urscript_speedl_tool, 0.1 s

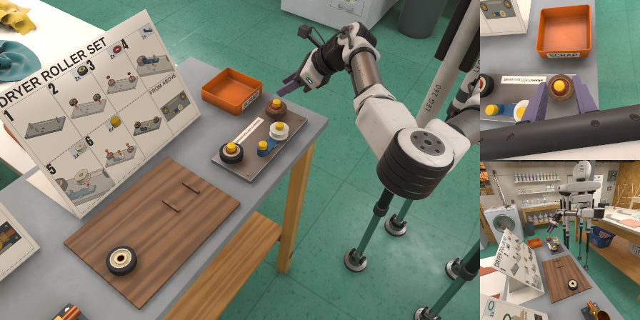R 119 657 845, -61 75 27, 39 -1 92, 37. Base. Camera 763, 0 74 67, 100 -1 0

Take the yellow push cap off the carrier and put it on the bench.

speedl(in_tool([-0.014, -0.016, 0.072, 0.00, 0.00, 0.00]), a=5)
rq_move(168)
set_base([0.000, 0.000, 0.00])
